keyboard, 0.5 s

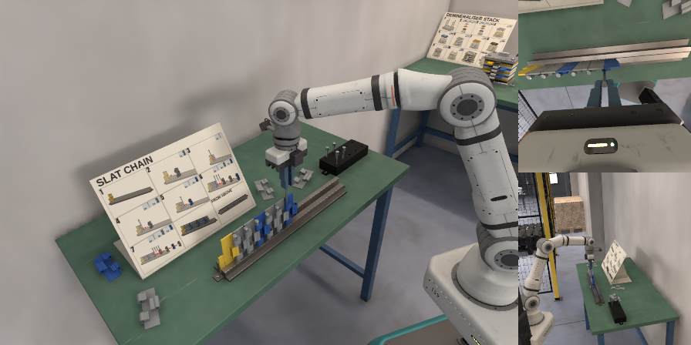R 41 594 775, 0 100 -1, 74 0 68, 11. Base. Camera 782, -4 58 81, 100 6 0

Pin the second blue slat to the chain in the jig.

> a1 f47 s1 x11
